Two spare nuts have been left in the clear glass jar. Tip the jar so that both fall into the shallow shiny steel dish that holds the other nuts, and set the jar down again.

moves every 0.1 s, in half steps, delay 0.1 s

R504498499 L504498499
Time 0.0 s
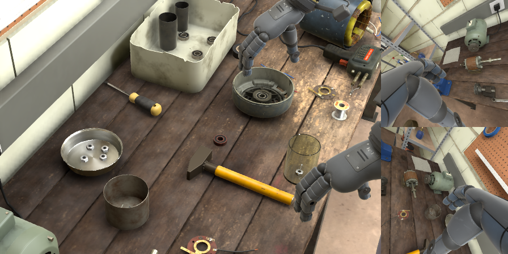C542 R540671491499600500405499468083t517489604i526592607m507592607e617651544 L555672405501600500594499533083t517511604i526408607m507408607e602645342

E509508
E531526
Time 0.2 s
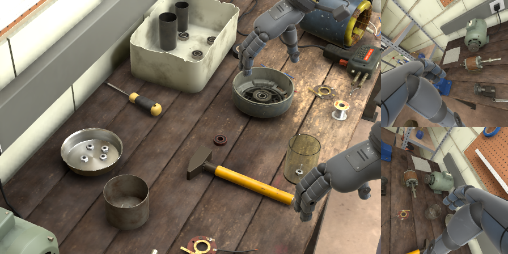C542 R540671491500600500405499468083t517489604i526592607m507592607e617651544 L555672405501600500594499533083t517511604i526408607m507408607e602645342

R503496497 E553545
E561551
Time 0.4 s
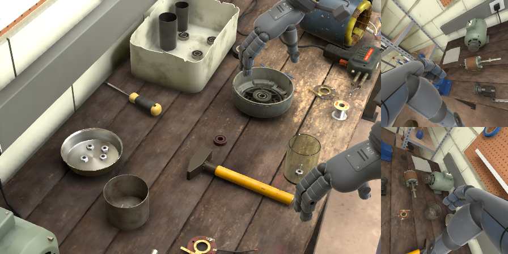C542 R540671491500600499405499468083t517489604i526592607m507592607e617651544 L555672405501600500594499533083t517511604i526408607m507408607e602645342

E547539
hold
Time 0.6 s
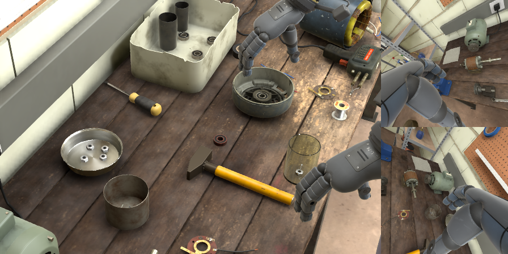C542 R540671491500600499405499468083t517489604i526592607m507592607e617651544 L555672405501600500594499533083t517511604i526408607m507408607e602645342

hold
hold
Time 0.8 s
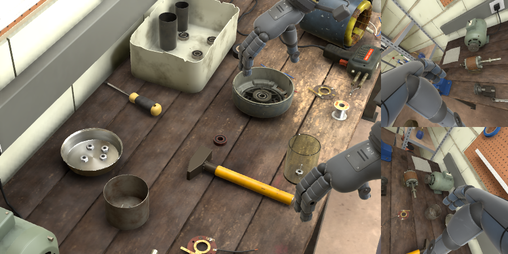C542 R540671491500600499405499468083t517489604i526592607m507592607e617651544 L555672405501600500594499533083t517511604i526408607m507408607e602645342

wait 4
R504498498
R502500495500498500500
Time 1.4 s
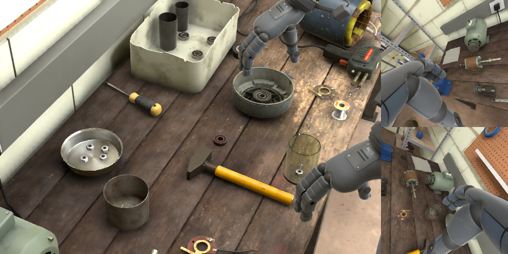C542 R540671491500600500405499468083t517489604i526592607m507592607e617651544 L555672405501600500594499533083t517511604i526408607m507408607e602645342

R501502488497496499500
R500506482495492498500e479514503
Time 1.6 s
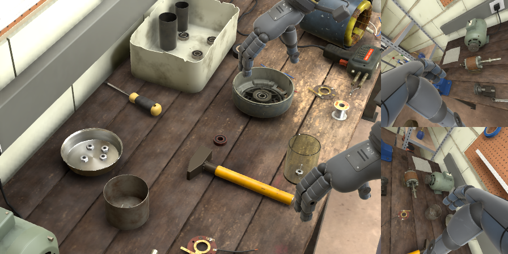C542 R540671490500600499406499467083t517489604i526592607m507592607e616651544 L555672405501600500594499533083t517511604i526408607m507408607e602645342

R498510477494490496500e471520505
R497514470494488496500e466522503
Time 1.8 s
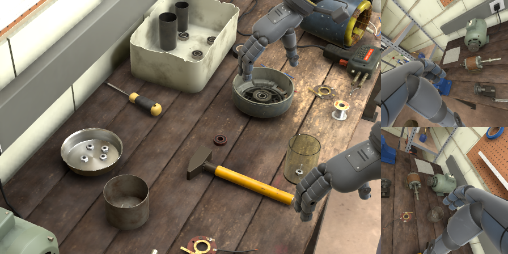C542 R539672487501600496407500463083t517489604i526592607m507592607e613653545 L555672405501600500594499533083t517511604i526408607m507408607e602645342

R498516468491488495500e464526504
R498520463487486495500e461536506
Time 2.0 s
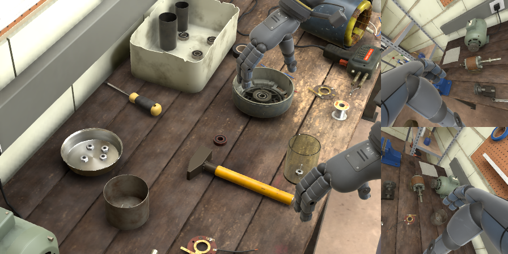C542 R538674484503600494409500459083t517489604i526592607m507592607e609656545 L555672405501600500594499533083t517511604i526408607m507408607e602645342

R500522462484484494500e458542505
R501524462483484493500e458550505
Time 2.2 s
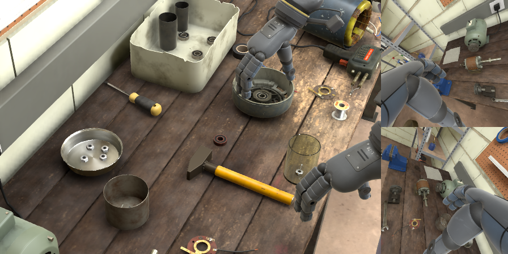C542 R538676481505599489411500455083t517489604i526592607m507592607e607658545 L555672405501600500595499533083t517511604i526408607m507408607e602645342

R502524463480484492500e460556504
R501524466479484493500e462562503
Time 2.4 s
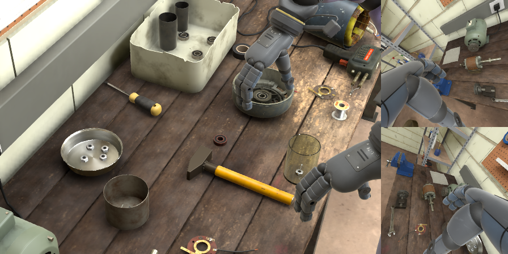C542 R538679477509598483414499449083t517489604i526592607m507592607e603663546 L555672405501600500594499533083t517511604i526408607m507408607e602645342

R503524470476486492500e466572503
R506526475471488492500
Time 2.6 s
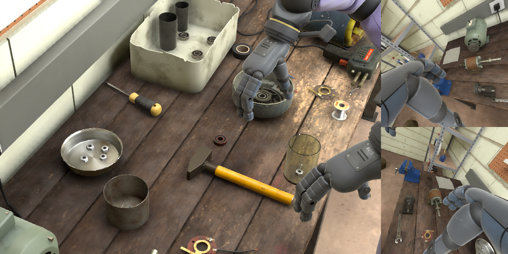C542 R538682473513596476417497444083t517489604i526592607m507592607e599670546 L555672405501600500594499533083t517511604i526408607m507408607e602645342

R505528482470492492500
R505526491470494492500e493584499
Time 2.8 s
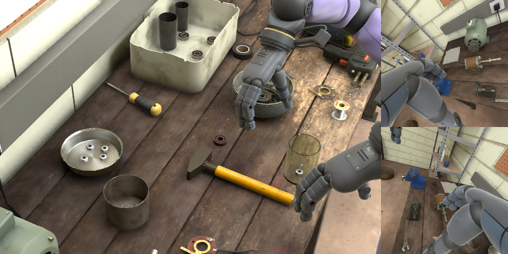C542 R538685470517592466419494442083t517489604i526592607m507592607e596679547 L555672405501600500594499533083t517511604i526408607m507408607e602645342

R506528499469498491500e506584499
R507530510468502489500e513588496
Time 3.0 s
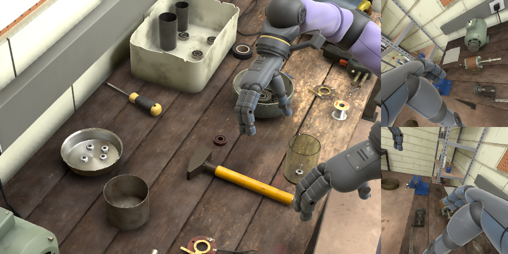C542 R538689470522586453420489442083t517489604i526592607m507592607e595694546 L555672405501600500594499533083t517511604i526408607m507408607e602645342

R507530519468504489500e527592496
R508534530468510489500e539590492
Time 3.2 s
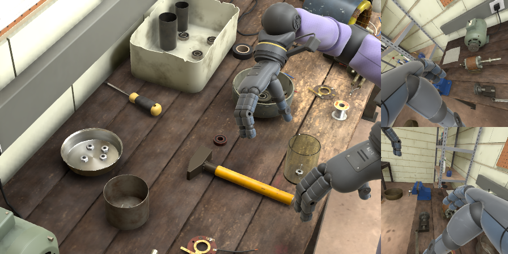C542 R539692471524580445419486444083t517489604i526592607m507592607e596699546 L555672405501600500594499533083t517511604i526408607m507408607e602645342

R508536540469514491500e551586491
R513540549471518490500e562578490
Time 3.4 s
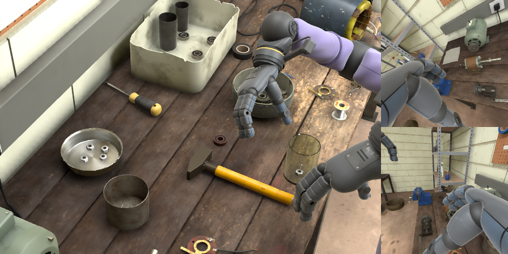C542 R539696475524572435416483449083t517489604i526592607m507592607e600709545 L555672405501600500594499533083t517511604i526408607m507408607e602645342

R515542559472522489500e572570487
R521544566477524489500e579562484
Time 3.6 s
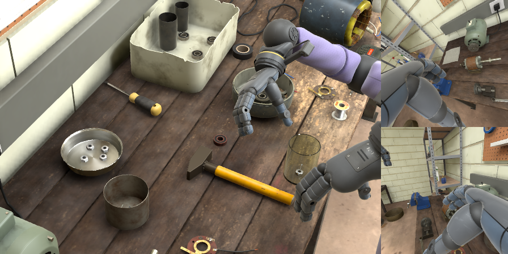C542 R540700480522563426411481458083t517489604i526592607m507592607e607718544 L555672405501600500594499533083t517511604i526408607m507408607e602645342

R526544572480528490500e584552481
R533546573482530491500e591542480
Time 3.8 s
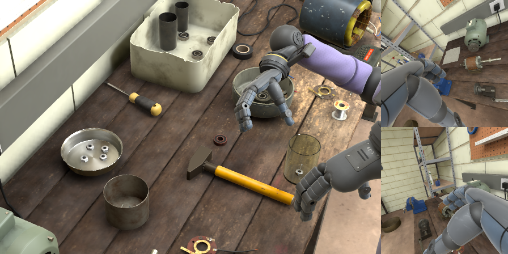C542 R542705488517556419407481468083t517489604i526592607m507592607e616725542 L555672405501600500594499533083t517511604i526408607m507408607e602645342

R539546576486530489500e591532478
R545542578490532489500e591522476
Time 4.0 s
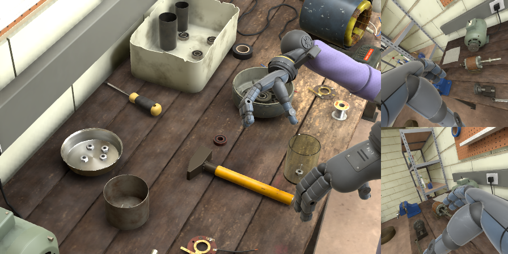C542 R546711496509549413403483481083t517489604i526592607m507592607e626730540 L555672405501600500594499533083t517511604i526408607m507408607e602645342

R551538578493532490500e590512474
R556536573495530489500e587506473
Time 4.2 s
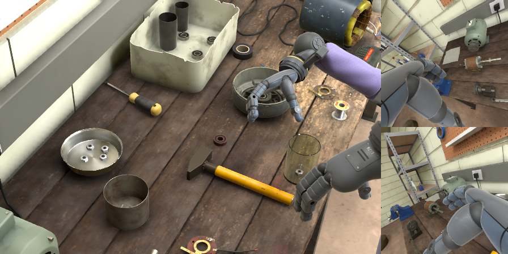C542 R550715505500546411401487493083t517489604i526592607m507592607e636733537 L555672405501600500594499533083t517511604i526408607m507408607e602645342

R557530568497530490500e581498474
R558524565500528491500e576492474
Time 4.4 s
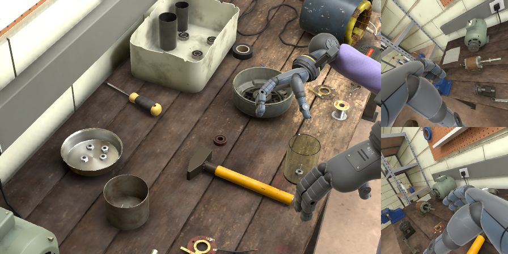C542 R557720515489545411401491508083t517489604i526592607m507592607e651733533 L555672405501600500594499533083t517511604i526408607m507408607e602645342

R560520560500526491500e570488475
R557516553503524492500e561486475
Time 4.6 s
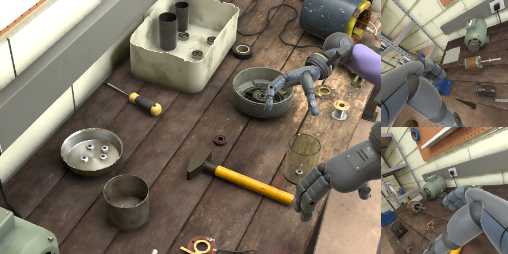C542 R564723522482545413402495518083t517489604i526592607m507592607e659732530 L555672405501600500594499533083t517511604i526408607m507408607e602645342

R553510545504522494500e553486476
R547506537504518494500e544484481
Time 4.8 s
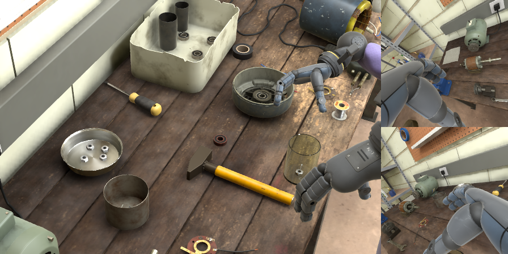C542 R568724526477547415403496525083t517489604i526592607m507592607e662731528 L555672405501600500594499533083t517511604i526408607m507408607e602645342

R541504529504514494500e535484485
R534500524502512495500
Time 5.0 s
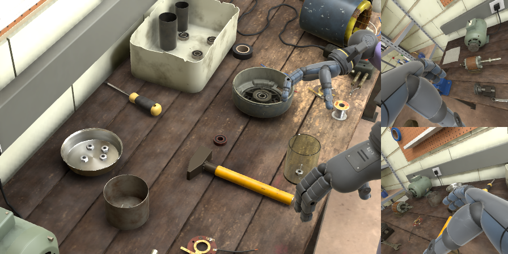C542 R572725530472548417405498531083t517489604i526592607m507592607e667730526 L555672405501600500594499533083t517511604i526408607m507408607e602645342

R526500516503508496500
R518498509502504499500
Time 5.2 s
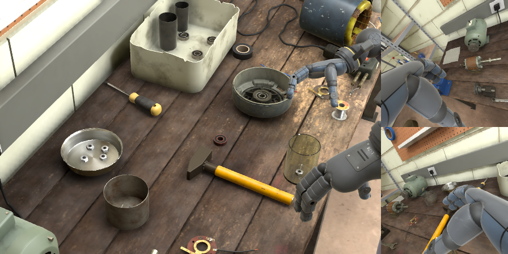C542 R575725532470549418406500535083t517489604i526592607m507592607e670728524 L555672405501600500594499533083t517511604i526408607m507408607e602645342

hold
R504498500
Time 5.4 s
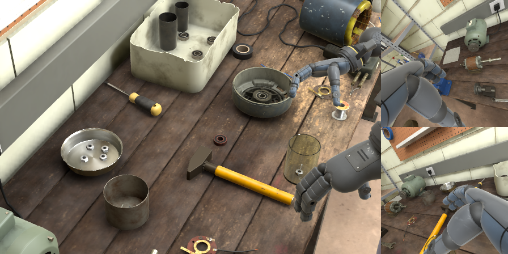C542 R577725533469550419407500536083t517489604i526592607m507592607e672728523 L555672405501600500594499533083t517511604i526408607m507408607e602645342

hold
hold
hold
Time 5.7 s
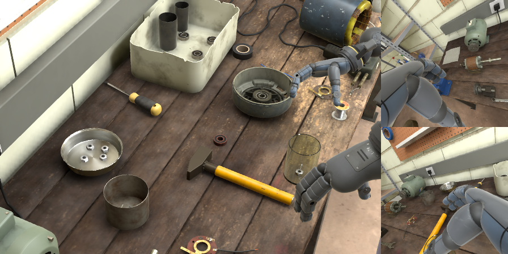C542 R577726533469550419406500535083t517489604i526592607m507592607e672728523 L555672405501600500594499533083t517511604i526408607m507408607e602645342

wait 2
R505494496
hold
R504496498
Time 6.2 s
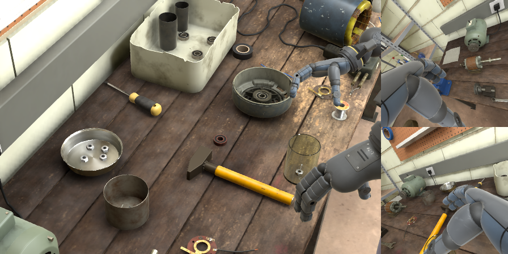C542 R577725533469550419406500535083t517489604i526592607m507592607e672728523 L555672405501600500594499533083t517511604i526408607m507408607e602645342

hold
hold
R502500499 L502500499
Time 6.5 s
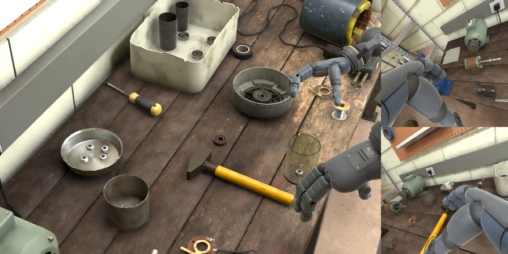C542 R577725533469550419406500535083t517489604i526592607m507592607e672728523 L555672405501600500594499533083t517511604i526408607m507408607e602645342

R502510499e491524495 L501512497e500508500
R502526499e484552490 L501530497e499522498
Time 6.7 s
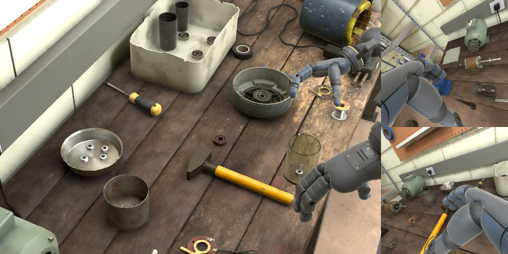C542 R577726533469550419406500535083t517489604i526592607m507592607e671730523 L555673405501600500594499533083t517511604i526408607m507408607e602646342

R501540497e480564487 L501542497e498534496
R502542499502500499500e483562488 L502540499e496536497
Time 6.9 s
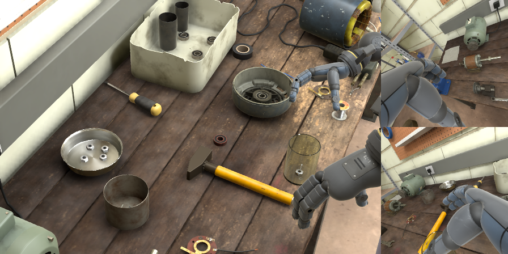C542 R577730533469550419407500536083t517489604i526592607m507592607e670733522 L554677405501600500594499533083t517511604i526408607m507408607e602648342

R504534500e484554490 L506532499e497532499
R506520499500500500500e488540493 L508518498e500520500
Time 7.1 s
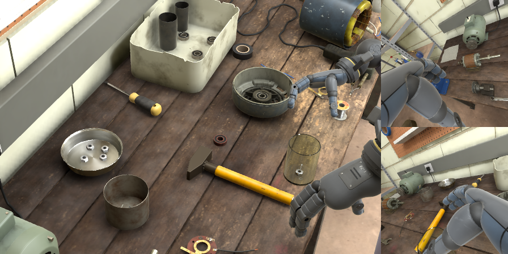C542 R577735533469550419407500535083t517489604i526592607m507592607e668740520 L554682405501600500594499533083t517511604i526408607m507408607e602651341

Re494518496 Le503504501
R504496498
